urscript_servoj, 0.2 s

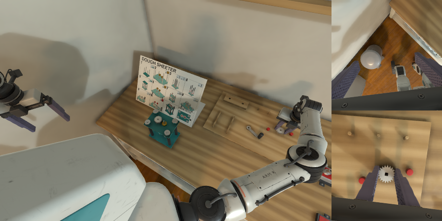R joints 85 90 -110 44 -72 65 6, 265 -810 29, 8 -11 -99, -81 -58 0, 35. L joints 131 31 -114 73 123 -99 37, 509 222 348, 0 0 -100, 0 -100 0, 128. Torso joints 391. Base. Camera 44 -180 890, 54 -8 -84, -30 -95 -10
servoj([1.4893, 1.5727, -1.9278, 0.7696, -1.2567, 1.1305, 0.1010]) # right
rq_move(185) # right
servoj([2.2777, 0.5463, -1.9884, 1.2742, 2.1390, -1.7335, 0.6477]) # left
rq_move(0) # left
set_torso([0.391])
set_base([0.000, 0.000, 0.0000])

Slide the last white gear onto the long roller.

servoj([1.5353, 1.6116, -1.8646, 0.8295, -1.3586, 1.1908, 0.1358]) # right
rq_move(255) # right
servoj([2.2782, 0.5475, -1.9883, 1.2757, 2.1390, -1.7333, 0.6481]) # left
set_base([0.000, 0.000, -0.0004])
